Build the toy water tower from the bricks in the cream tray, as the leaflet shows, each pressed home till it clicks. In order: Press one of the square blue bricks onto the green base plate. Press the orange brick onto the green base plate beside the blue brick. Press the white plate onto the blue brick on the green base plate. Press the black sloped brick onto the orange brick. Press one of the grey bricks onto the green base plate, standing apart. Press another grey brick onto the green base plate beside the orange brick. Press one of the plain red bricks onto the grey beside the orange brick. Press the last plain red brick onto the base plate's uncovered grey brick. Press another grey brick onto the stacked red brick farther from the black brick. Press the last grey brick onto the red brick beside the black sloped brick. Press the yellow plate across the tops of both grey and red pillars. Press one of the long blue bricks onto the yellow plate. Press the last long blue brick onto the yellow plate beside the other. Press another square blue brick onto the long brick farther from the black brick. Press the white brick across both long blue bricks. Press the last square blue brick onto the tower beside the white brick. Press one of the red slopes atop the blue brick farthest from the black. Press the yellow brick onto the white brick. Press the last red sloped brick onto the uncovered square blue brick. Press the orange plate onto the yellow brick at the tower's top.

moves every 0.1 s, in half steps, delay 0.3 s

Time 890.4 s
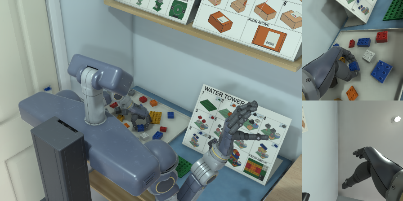C535 R581672476591458493460410516096t515488623i521606624m504606625r487607622l472604602e525790479 L490798623500600500402500478025t515474624i524435625m507433625r490460558l479460553e395762587

L515456481500490500500
L528446467500486500500r500498499l500499499
L545448449500482500500e528480529
L558460435500482500500e544484533
L564472426500482500500e559492530
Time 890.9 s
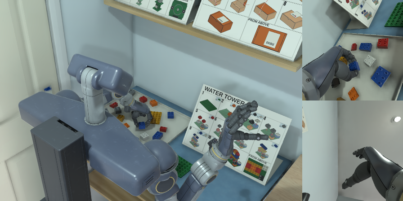C535 R581671476591458493460410516096t515488623i521606624m504606625r487607622l472604602e525790479 L492791620500600500404500472025t515474624i524435625m507433625r490459557l478459552e396760589

L566480425500480500500e572496527
L567488423500480500500e581498523
L567496423500482500500e590500518
L565502422500482500500e596502510
L567504423500480500500e602500503
